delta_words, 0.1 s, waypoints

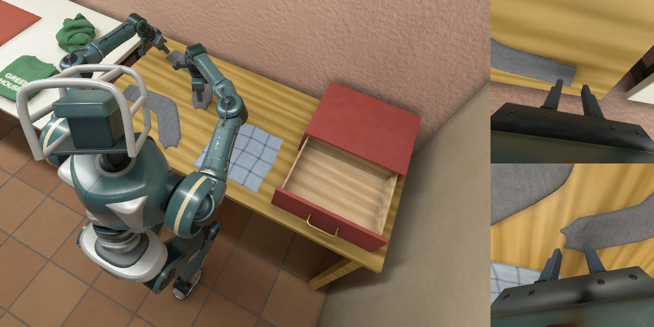R -133 929 866, 0 100 2, -3 -2 100, 42. L -326 938 1143, 27 88 39, -85 3 53, 36. Base. Camera 1801, 5 86 50, 100 -6 0

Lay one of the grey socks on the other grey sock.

R right 2 down 41 away 5 cw 1 L right 12 down 36 away 22 tipaway 1 tipright 1 B500500500
